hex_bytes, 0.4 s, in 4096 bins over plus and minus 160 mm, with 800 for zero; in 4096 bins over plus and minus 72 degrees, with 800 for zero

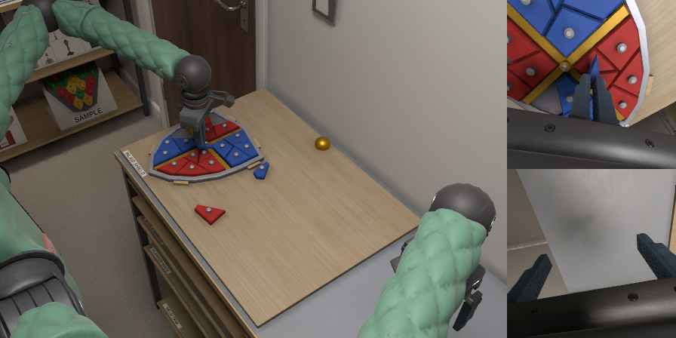R 286 812 522, 0 100 0, -59 0 81, 110. L -153 998 1134, 1 100 0, -34 0 -94, 6. Base. Camera 1084, -1 70 71, 100 1 0

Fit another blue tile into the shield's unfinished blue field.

8068037FB8008008000004E75748567F78029B0FFF800800800
